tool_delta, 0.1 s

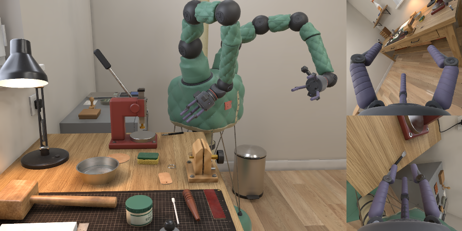R 57 409 1399, -77 59 -26, -55 -81 -19, 36. L 600 281 1425, -77 7 -64, -61 25 75, 102. Camera 487, 0 28 96, 100 0 0

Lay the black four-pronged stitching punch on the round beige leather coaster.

R500501530500499500488 L500500500500500500500
